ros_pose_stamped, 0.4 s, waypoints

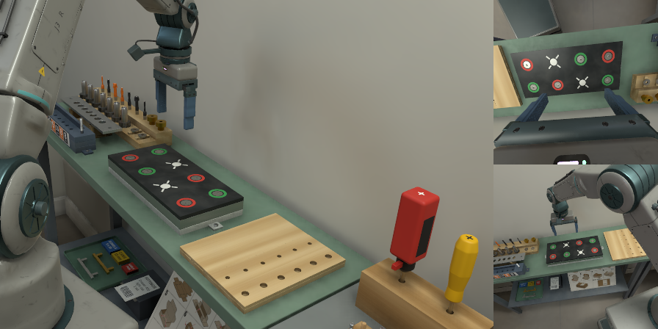R 584 253 177, 0 0 -100, 24 97 0, 110. Base. Camera -146 -526 552, 72 56 -42, 63 -77 6
pose: {position: {x: 0.5843, y: 0.2526, z: 0.1769}, orientation: {x: -0.120, y: -0.993, z: -0.002, w: 0.000}}
gripper: {position: 0.1100}
base: {forward: 0.0000, left: 0.0000, turn_left: 0.000}

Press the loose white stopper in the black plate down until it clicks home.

finished: true
